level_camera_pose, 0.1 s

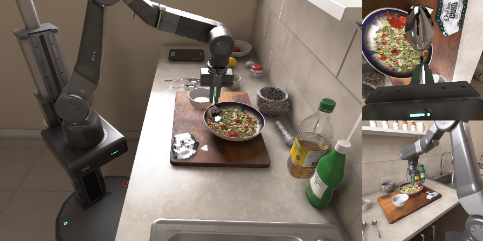R 122 506 786, 0 99 10, -100 -1 3, 9. Camera 1556, 0 61 79, 100 0 0
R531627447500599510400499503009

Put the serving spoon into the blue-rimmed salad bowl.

R543627451500599512400500503000
